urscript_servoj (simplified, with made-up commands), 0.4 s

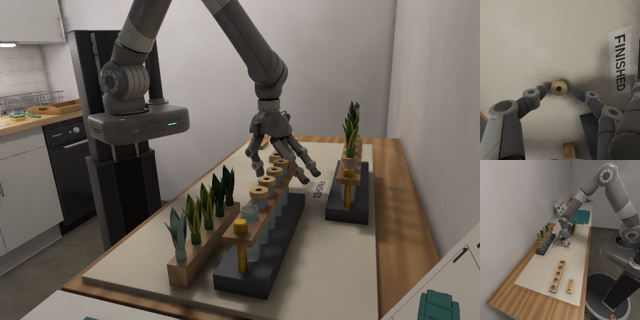R joints -23 30 2 115 -12 41 6, 501 205 55, 0 0 -100, 98 18 0, 50, tips 0 -38 176, 30 124 157, 0 36 178, -30 125 157. Torso joints 811. Camera 1143 -422 380, -74 60 -30, 64 77 -5
servoj([-0.4075, 0.5272, 0.0330, 2.0046, -0.2147, 0.7079, 0.1017])
rq_move(171)
set_thumb([0.000, -0.038, 0.176])
set_index([0.030, 0.124, 0.157])
set_middle([0.000, 0.036, 0.178])
set_ring([-0.030, 0.125, 0.157])
set_torso([0.811])

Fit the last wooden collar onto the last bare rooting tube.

servoj([-0.4089, 0.5613, 0.0317, 2.0051, -0.2053, 0.6655, 0.1147])
rq_move(193)
set_thumb([0.000, -0.030, 0.176])
set_index([0.030, 0.124, 0.158])
set_middle([0.000, 0.029, 0.179])
set_ring([-0.030, 0.124, 0.157])
